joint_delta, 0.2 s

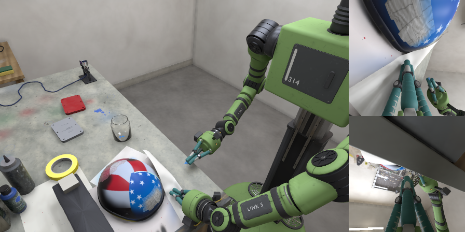R joints -33 15 -11 110 -136 -12 -96, 412 -186 41, 98 14 -11, -16 48 -86, 2. L joints 72 1 -137 46 35 38 148, 530 -122 18, 6 -88 -47, 16 -46 87, 3. Torso joints 791. Camera 801 228 708, -48 -62 -62, -80 60 1

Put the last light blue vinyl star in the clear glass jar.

R500500500500500500500498 L499498499497500501501504
